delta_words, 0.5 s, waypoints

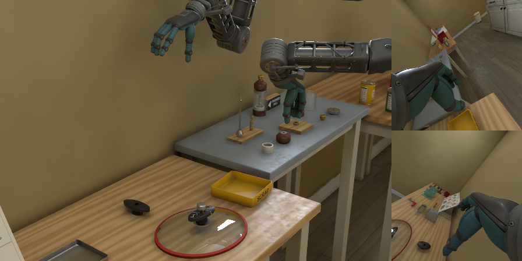R -61 370 1522, -24 94 -24, -63 -34 -70, 96, tips 15 -12 123, 21 106 124, 4 106 125, -13 107 122. L 279 545 1491, 0 100 0, -60 0 -80, 44, tips 15 -17 124, 21 -76 126, 4 -76 125, -12 -77 122. Base. Camera 1622, 0 37 93, 100 0 0

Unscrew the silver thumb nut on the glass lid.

R near 1 L left 1 near 1 open 1t500500501i500500500m500500500r500500500 B639509423
